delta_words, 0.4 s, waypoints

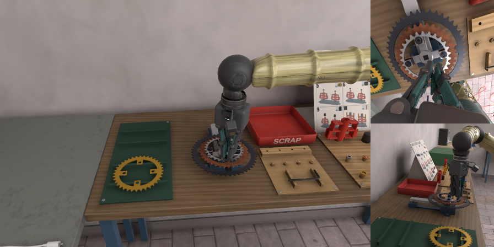R 117 464 573, 0 100 0, 88 0 -48, 8. Camera 558, -1 55 84, 100 2 0

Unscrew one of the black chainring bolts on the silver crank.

R left 15 down 1 away 1 ccw 50 close 7
